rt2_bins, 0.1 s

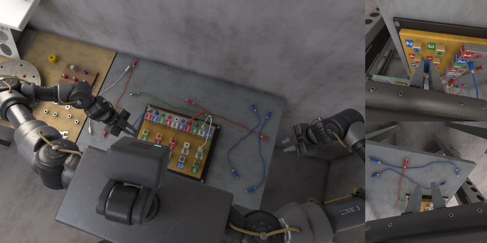R 412 -380 196, -13 28 -95, -91 -42 0, 21. L 288 244 132, -7 -54 -84, 99 -14 0, 12. Base. Camera 83 -101 1238, 27 13 -95, 32 -95 -4

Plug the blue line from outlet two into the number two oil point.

0 128 128 128 128 128 128 206 122 125 123 125 128 134 255 128 128 128
